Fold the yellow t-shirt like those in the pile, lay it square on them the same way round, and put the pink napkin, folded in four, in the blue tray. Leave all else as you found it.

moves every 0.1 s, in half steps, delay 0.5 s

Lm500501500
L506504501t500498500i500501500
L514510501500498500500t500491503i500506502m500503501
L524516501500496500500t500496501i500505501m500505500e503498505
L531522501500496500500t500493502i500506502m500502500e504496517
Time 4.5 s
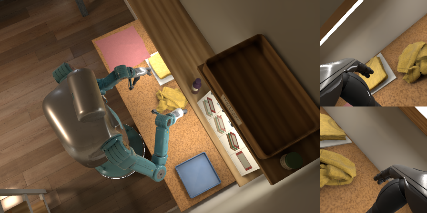C573 R524883354500600500581500559096t515488623i521606624m504606625e494868275 L473873412500600500419500441096t515512623i521394624m504394625e406878400

L537528500500496500500t500488502i500509502m500503500e506496518
L543532501500494500500t500497500i500499499m500503500
L549534501500494498500t500499499m500504500
L551536501500494498500i500498498m500504499e516490512
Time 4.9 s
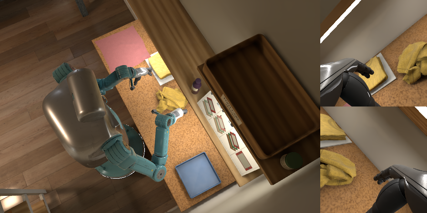C573 R524883354500600500581500559096t515488623i521606624m504606625e494868275 L475874412500600500420500441096t515508624i521397625m504396626e406878400

L553538502500494500500t500499499i500502499m500504500e520488521
L554538504500492500500t500497500i500504500m500505500e523486515
L555538502500494498500t500496500i500505500m500505500e525486508
L553538500500494498500t500496500i500505500m500505500e527484516
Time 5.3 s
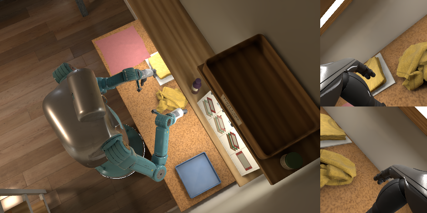C573 R524883354500600500581500559096t515488623i521606624m504606625e494868275 L484880412500600500422500437082t515500626i521404627m504400626e408877402

L551538501498494500500t500496500i500504500m500505500e529482517
L549534503498494500500t500496500i500505500m500505500e528482510
L545530502500494498500t500496500i500505500m500505500e528480510
L539526500500494498500t500496500i500505500m500505500e525480516
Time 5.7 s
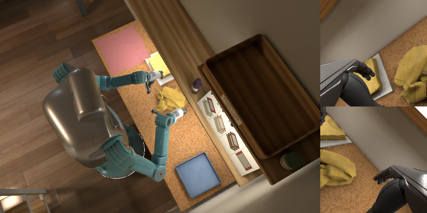C573 R524883354500600500581500559096t515488623i521606624m504606625e494868275 L495888413499600500425500434079t515500625i521405625m504405625e412875404

L533522501t500496500i500505500m500505500e523482515
L526518502500498500500t500496500i500505500m500505500e518484510
L516512500500498500500t500496500i500505500m500505500e511490505
Lt500496500
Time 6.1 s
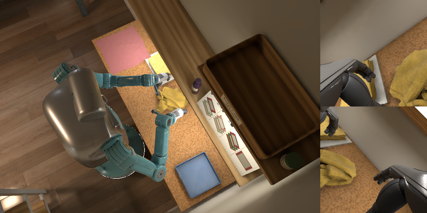C573 R524883354500600500581500559096t515488623i521606624m504606625e494868275 L506896413499600500428499430069t516495625i521411625m504411625e418871407

Lt500498500m500501500
L500500502t500491499i500506499m500503499
Lt500499500i500501500m500501500
L500506500t500494500i500504500m500503500
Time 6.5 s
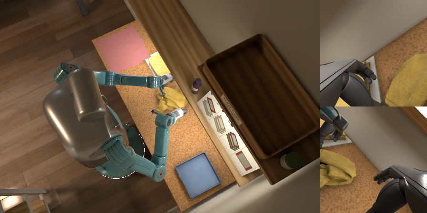C573 R524883354500600500581500559096t515488623i521606624m504606625e494868275 L512900413499600500430500428058t516490625i521417625m504417625e424867410

L500514500t500502500i500498500m500500501e499498506
L500524500i500498500m500499500e496500507
L502530500e495502503
L502536500
L502538500
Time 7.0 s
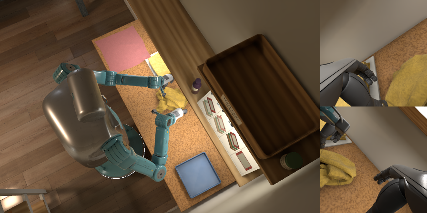C573 R524883354500600500581500559096t515488623i521606624m504606625e494868275 L512901413500600500430500428047t516484624i521423625m504421625e424866410

L500540498e496502499
L500538498e498498508
L502532500e500496510
L502526502e499498504
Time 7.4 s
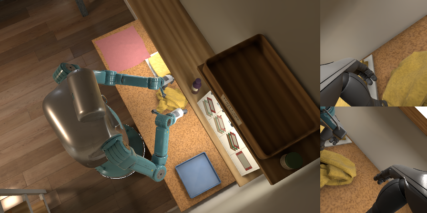C573 R524883354500600500581500559096t515488623i521606624m504606625e494868275 L512905413500600500430500428050t515485624i521421625m504420625e424867411

L500516502
L500508500
hold
Lt500499500
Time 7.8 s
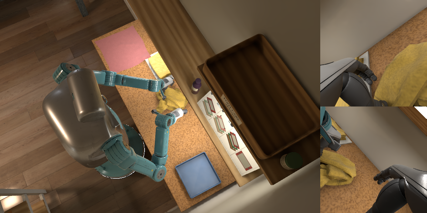C573 R524883354500600500581500559096t515488623i521606624m504606625e494868275 L513913413500600500430500428051t515486624i521420625m504420625e424867411

Li500501500
Lt500492500i500505500m500502500
Lt500497500i500503500
Lt500494500i500504500m500502500
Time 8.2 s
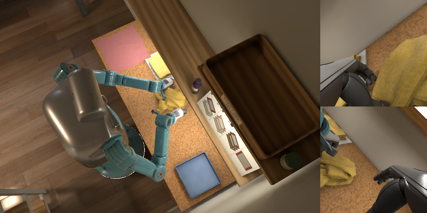C573 R524883354500600500581500559096t515488623i521606624m504606625e494868275 L513917413500600500430500428051t515486624i521420625m504420625e424867411

Lt501487498i500509499m500506499
Lt500501500i500501500m499500500
Lt499502500i500499500m500501500
Lt499504501i500499501
Lt500499500i500503500m500504500
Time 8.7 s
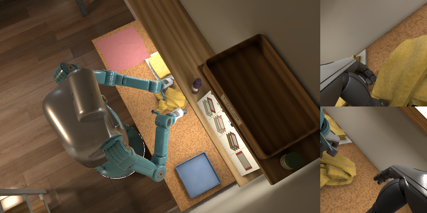C573 R524883354500600500581500559096t515488623i521606624m504606625e494868275 L513917413500600500430500428044t515481624i521423625m504421625e424867411

Lt500498500
Lm500504500
Lt500496500i500503500m500500501
Lt501489498i500507499m500502500
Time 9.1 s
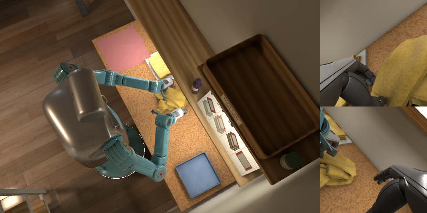C573 R524883354500600500581500559096t515488623i521606624m504606625e494868275 L513917413500600500430500428038t515478624i521427625m504423625e424867411

Lt501482496i500511498m500504499
Lt502478493i500515496m500508497
Lt501484495m500507498
Lt501487496i499510497m500507499
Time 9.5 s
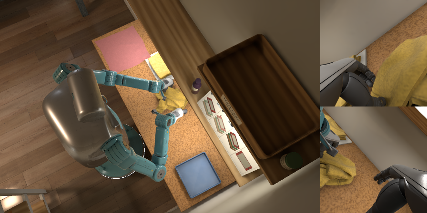C573 R524883354500600500581500559096t515488623i521606624m504606625e494868275 L513917413500600500430500428035t515478624i521429625m504427625e424867411

Lt501492498i499507498
Lt501488496i499510497m500505499
Li500511496m500505499
Lt502485494i500514495m500505499
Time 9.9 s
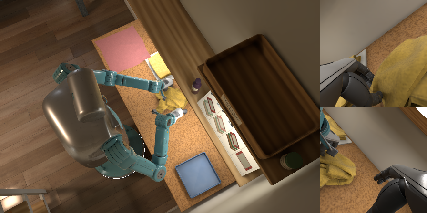C573 R524883354500600500581500559096t515488623i521606624m504606625e494868275 L513917413500600500430500428012t516462621i521440623m504431624e424867411

Lm500505499
Lt502484493i499516495
Lt501483493i499516494m500505499
Li499517494
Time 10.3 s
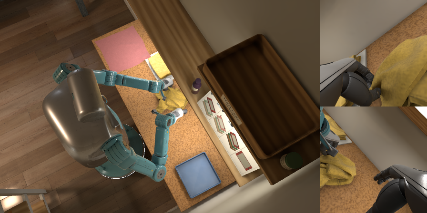C573 R524883354500600500581500559096t515488623i521606624m504606625e494868275 L513917413500600500430500428003t516458620i520442623m504438623e424867411

Lt502482492i499517493m501505498
Lt502481492i499518493m501506498
hold
Lt502480491
Li497519492m500506497
Lm500507497
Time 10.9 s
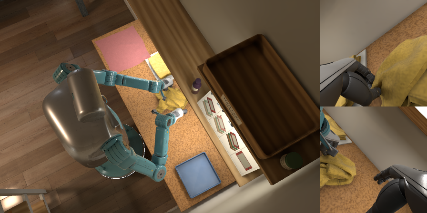C573 R524883354500600500581500559096t515488623i521606624m504606625e494868275 L513917413500600500430500428001t517457622i521442625m504441624e424867411

hold
hold
Lt503479491
L498496500500500498500
L495486497t503479490
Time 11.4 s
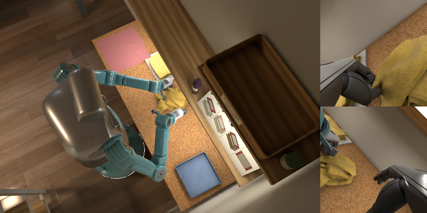C573 R524883354500600500581500559096t515488623i521606624m504606625e494868275 L513917413500600500430500428000t517457622i522442625m505442624e424867411

L493476494503502497500i502520492
L492466492505504497500t503479490
L488460491505504495500m500507497
L484452488505504495500
L484448488505506495500
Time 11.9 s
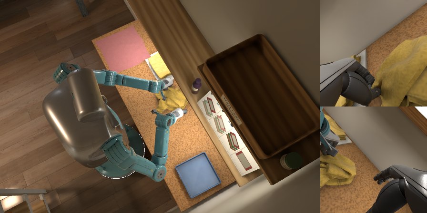C573 R524883354500600500581500559096t515488623i521606624m504606625e494868275 L513917413500600500430500428000t515457622i518442625m504443624e423867411

L485446486507506495500t503479490
L484448488508506493500
L484448488506506493500e492498517
L482448488506506493500
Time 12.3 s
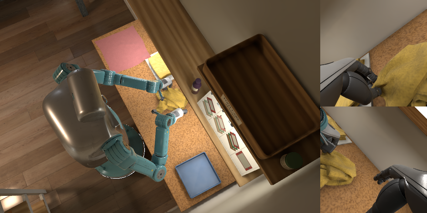C573 R524883354500600500581500559096t515488623i521606624m504606625e494868275 L511910412503600503429504430000t516457622i526445625m504443624e421868412

L482450490506506493500
L480450487506506491500
L478448487507506489500
L474446488508506490500
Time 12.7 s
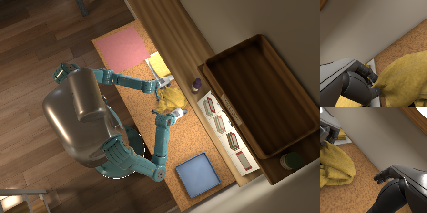C573 R524883354500600500581500559096t515488623i521606624m504606625e494868275 L508899410508599507427511433000t515457622i526446625m504443624e418869414

L474446488508508490500
L472444490509508488500t503479490
L472444490509508488500e492494519
L472444488509506488500e496492518
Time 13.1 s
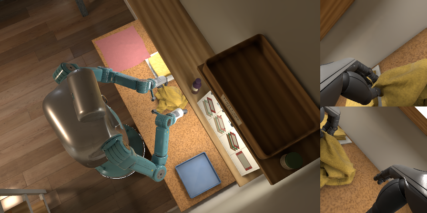C573 R524883354500600500581500559096t515488623i521606624m504606625e494868275 L504888407514598511424518437000t515456622i526446625m504443624e416869417

L472444488509506488500
L470444487509508488500
L470446489509508488500
L471448492509506488500m501507497
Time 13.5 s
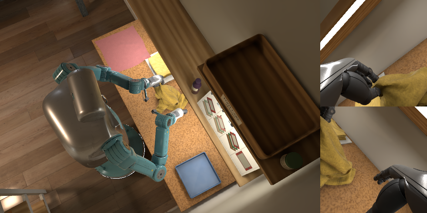C573 R524883354500600500581500559096t515488623i521606624m504606625e494868275 L499876405523596516423528443000t515456622i526446625m504443624e413869420

L473450492507506487500
L475454490507506489500
L477458491507506489500e508490512
L479460491506506491500
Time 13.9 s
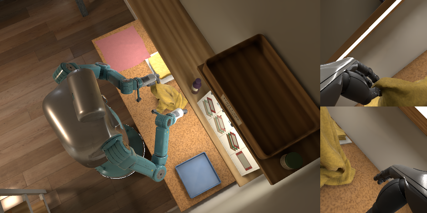C573 R524883354500600500581500559096t515488623i521606624m504606625e494868275 L493864402533592521424539449000t515456622i526446625m504443624e413868423

L481464494506504493500
L485472495506504493500
L493484496
L498494498
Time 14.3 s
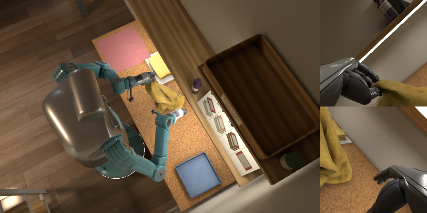C573 R524883354500600500581500559096t515488623i521606624m504606625e494868275 L488854401543587524425549455000t515456622i526446625m505443624e412867425

L500498500
hold
hold
hold
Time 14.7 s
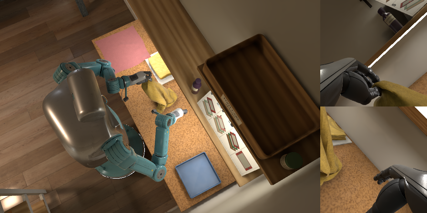C573 R524883354500600500581500559096t515488623i521606624m504606625e494868275 L484846399549583526427555460000t515456622i526446625m505443624e414865426

hold
hold
hold
hold
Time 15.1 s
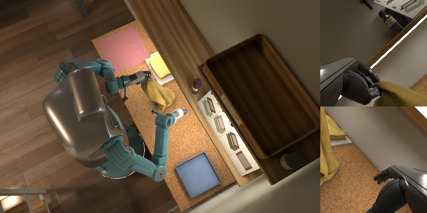C573 R524883354500600500581500559096t515488623i521606624m504606625e494868275 L484845399549583526427556460000t515456622i526446625m505443624e414865426

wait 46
R498500498504500501500 L503500497500506500500
R497500495505502503500t500505501i500497501m500498500 L507498495500510502500
R496500491509502504500t500502501i500498501 L510498494499514504500
R496500491511502505500t500507502i500495502m500496500 L512498492499518504500
R496502489511502507500t500501500i500498500 L512500490499522504500
R494502489513504507500t500502500 L515498489499524504500
R495502487517504508500t500502500i500501500 L517498489499526506500
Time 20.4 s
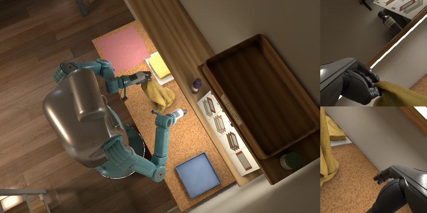C573 R524883353499600501581500559096t515488623i521606624m504606625e494869275 L484845398550583525426556462000t515456622i526446625m505443624e414865427

R493502486517504508500t500508501i500497501m500497500 L519498490499528506500
R493502484516504510500t500501500i500498500m500499500 L519498488499528506500e494482525
R493502484518504510500t500504501i500495501m500498500 L517498487499530506500
R494504482520504511500t500498499i500500499m500498500 L517498489499530506500
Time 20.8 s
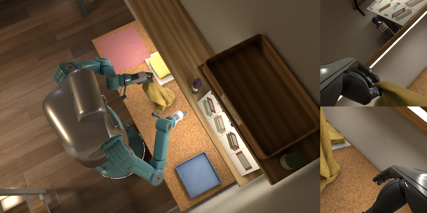C573 R523883352495599509582499557093t515493625i521601626m504603625e491869271 L487845396550585518420553473000t515456622i526446625m505443624e413864429

R492504482522506511500t500502500i500499500m500499500 L515498489499530504500
R490504481522506511500t500509501i500495501m500496500 L514500491499528504500
R490504481522504511500t500501500i500497500m500495500 L512498492498526502500
R490506481522504511500t500503500i500498500m500498500 L508498493498526502500
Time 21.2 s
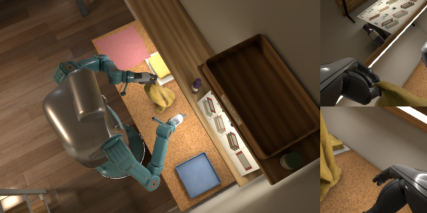C573 R521883349489597522584497554087t515497625i521599626m504601625e486869264 L491845394548587508413549489000t515456622i526446625m505443624e412861433

R490506481522506511500t500497499i500502499m500498500 L503498495498528500500
R490506481524506511500t500498499 L501498494498528500500
R490504479524506511500t500505500i500496500m500496500 L501498494498530500500
R490504479524506511500t500501500i500499500m500498500 L500498492500530500500
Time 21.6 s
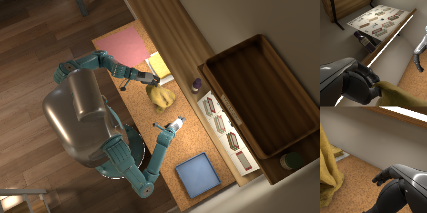C573 R519884346483591537586496551080t515501625i521596626m504598625e477869256 L494845391546589497411546507000t515456622i526446625m505443624e411858437

R490506481524506511500t500503500i500496500m500496500 L500496492500530498500
R490506481524506511500t500501500i500499500m500499500 L499496494498532498500
R490506481524504513500t500508500i500495500m500497500 L499496494498532500500m500507497
R490506481522504513500t500501500i500497500m500497500 L500496492498532500500
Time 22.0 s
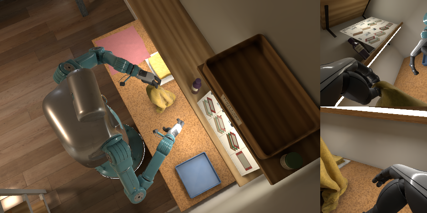C573 R517884342477582553588495546081t515500624i521596626m504595625e467867249 L494844389544589487415546524000t515456622i526446625m505443624e409855442

R490506481522506511500t500504500i500497500 L498496491498532498500
R489506483522506511500t500512499i500492500m500494499 L498496491498532498500t503479490
R489506483522506511500t500501500i500497500m500497500 L498496491498530500500
R491504484520504511500t500503500i500497500m500497500 L498496491498530500500
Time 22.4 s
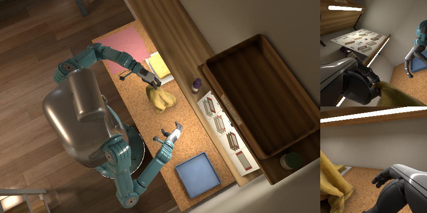C573 R514885339473569567591495542074t515504625i521592626m504592625e458865243 L494844387541588477423547543000t515456622i526446625m505443624e407851445

R491504484518504510500t500496500m500498501 L498496491498530500500
R493504486519504508500 L497494493498528498500
R493504486519504508500t500499500i500498500m500498500 L497496493500526498500
R492506488517504508500t500503500m500499500 L497498493500524500500
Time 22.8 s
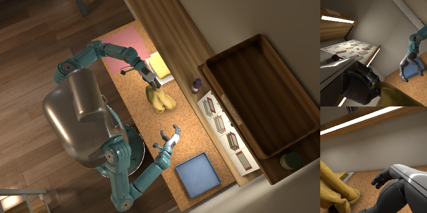C573 R512885336471555578593496537059t515512624i521586626m504587625e452861239 L494843385536588467435548559000t515456622i526446625m505443624e408848448

R492504490515502507500t500502500i500499500m500498500 L499496494500522500500
R494504490513502507500t500502500i500499500m500499500 L499496494500520500500
R494502490511502507500t500508499i500495499m500497499 L499498496500516500500
R495502493509502504500t500502500i500497500m500497500 L499498496500514500500
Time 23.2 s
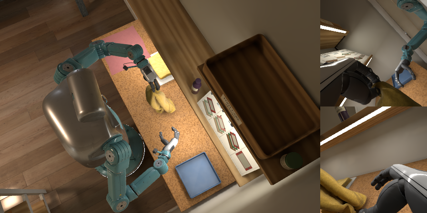C573 R510886333470541586594498534060t515510624i521585626m504585626e446860239 L493842383529587460449550571000t515456622i526446625m504443624e412846447

R495502495507502504500t500507500i500496500m500497500 L498498498500512500500
Rt500497500i500500501m500499500
Ri501500500
Ri500501500
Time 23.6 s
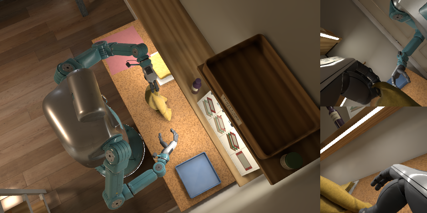C573 R509886330470530590595499532056t515512625i521583626m504583625e440862242 L492841382522587456461550578000t515456622i526446625m504443624e416845445

hold
hold
hold
hold
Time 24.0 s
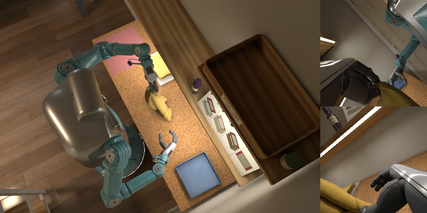C573 R508886329470526592595500531049t515516624i521580626m504580625e437863244 L492841381519587454467550580000t515456622i526446625m504443624e418845444

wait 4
R500496500 L500496498
R500486500e495494505 L500486498e502492492
R500472500e492482510 L500470500e501480488
R500460500e494470509 L500458500500500498500e499468485
R500450500e495464503 L498450500e501460486
R500448500e496462501 L498448500e503458488
R500454500e498462502 L500454500e500458490
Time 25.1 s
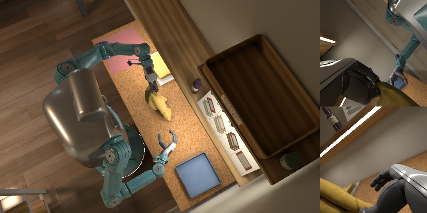C573 R508886329470526592595500531052t515513624i521580626m504580625e437863244 L492841381519587454466550580000t515456622i526446625m504443624e418845444

R500456500e498462502 L502456500e500458490
R500456500e498462502 L500456500e500458490
R500456500e498462502 L500456500e500458492
R500458500e498462502 L500458500e500460492
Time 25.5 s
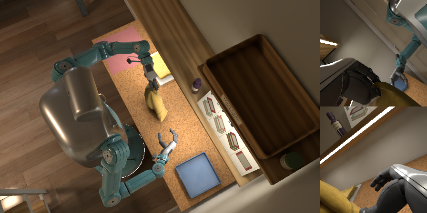C573 R508878329470526592595500531052t515513624i521580626m504580625e436858245 L492832381520587455467550580000t515456622i526446625m504443624e419838441

R500460500e498462502 L500460500e500460492
R500462500e497462503 L500462500e498460491
R500458500e498460502 L500458500e500458492
R500456500e500460502 L500456500e502458492
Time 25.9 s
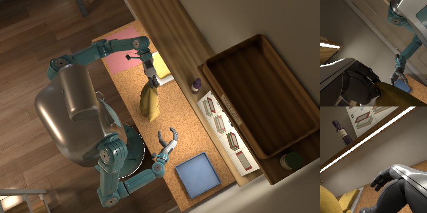C573 R508868329470526592595500531052t515513624i521580626m504580625e436850245 L492822381520587454467550580000t515456622i526446625m504443624e419829439

R500456500e500462502 L500456500e502460492
R500464500e497464503 L500464500e500464490
R500474500e496466507 L502474500e496470489
Re498480508 Le498484491
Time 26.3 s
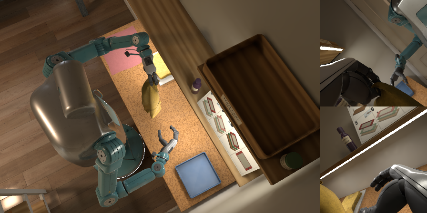C573 R508859329470526592595500531052t515513624i521580626m504580625e435842246 L492814381520587454467550580000t515456622i526446625m504443624e419821437

hold
hold
hold
hold
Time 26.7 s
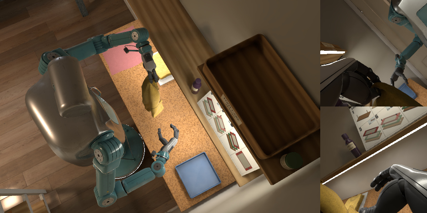C573 R508850329470526592595500531052t515513624i521580626m504580625e435834246 L492805381520587454467550580000t515456622i526446625m504443624e419813436

R500498500
hold
hold
hold
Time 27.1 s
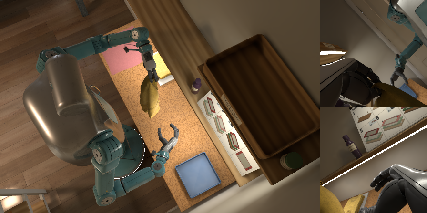C573 R508849329470526592595500531052t515513624i521580626m504580625e435831247 L492804381520587455467550580000t515456622i526446625m504443624e418811434

hold
hold
hold
hold
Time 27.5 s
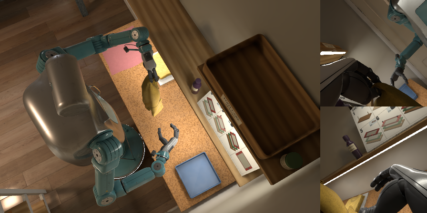C573 R508849329470526592595500531052t515513624i521580626m504580625e435831247 L492804381520587455467550580000t515456622i526446625m504443624e418811434

hold
hold
hold
hold
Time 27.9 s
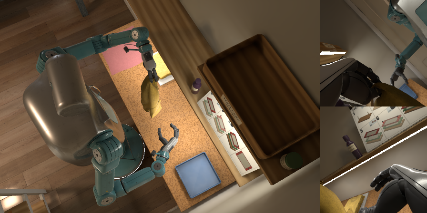C573 R508849329470526592595500531052t515513624i521580626m504580625e435831247 L492803381520587455467550580000t515456622i526446625m504443624e418811434

hold
hold
hold
hold
